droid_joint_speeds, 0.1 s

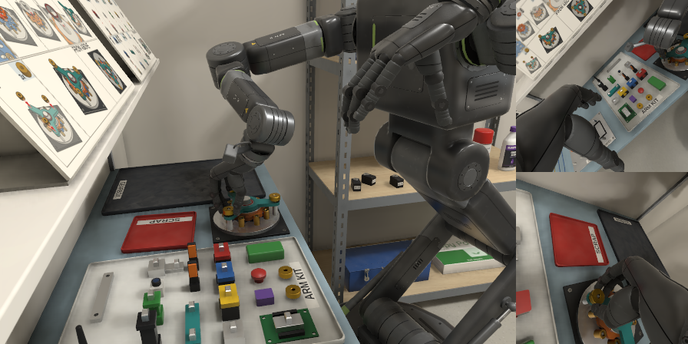R joints 82 16 -104 102 55 -108 146, 430 -84 794, -1 -1 -100, 54 -84 0, 16, tips 14 30 124, 23 63 126, 6 58 124, -10 43 56, -22 42 51. L joints 62 89 -27 144 96 -77 33, 302 263 1053, -1 0 -100, -91 41 1, 96, tips 15 12 123, 21 -106 124, 4 -106 125, -13 -107 122, -28 -104 102. Torso joints 261. Base. Camera 648 648 1185, -34 -86 -38, -92 38 -4

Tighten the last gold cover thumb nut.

[0.00, 0.00, 0.00, 0.00, 0.00, 0.00, 0.00, 0.86, -0.048, -0.126, 0.040, 0.010, 0.082, 0.025, 0.005, 0.044, 0.015, 0.000, 0.000, 0.000, 0.000, 0.000, 0.000, 0.00, 0.00, 0.00, 0.00, 0.00, 0.00, 0.00, 0.00, 0.000, 0.000, 0.000, 0.000, 0.000, 0.000, 0.000, 0.000, 0.000, 0.000, 0.000, 0.000, 0.000, 0.000, 0.000, 0.000, 0.000, 0.000, 0.00]
